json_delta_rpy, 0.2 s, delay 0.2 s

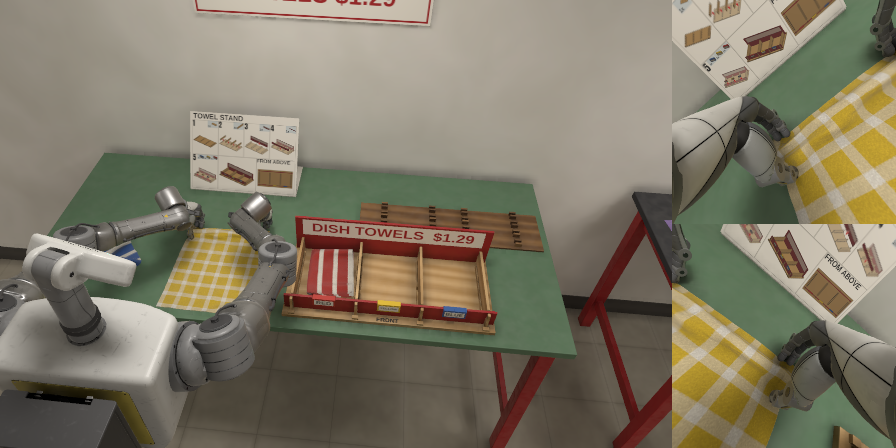R 841 -116 20, -10 0 -99, 99 8 -10, 50, tips 13 18 134, 26 82 136, 7 85 135, -11 43 72. L 833 120 20, -10 0 -99, -99 6 10, 49, tips 13 -18 134, 25 -82 136, 7 -85 135, -11 -44 72. Base. Camera -453 -502 1363, 71 6 -70, 10 -99 1

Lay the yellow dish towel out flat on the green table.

{"right": {"position": {"x": 1.9, "y": 0.2, "z": 0.8}}, "left": {"position": {"x": 4.9, "y": -0.3, "z": 0.4}}}
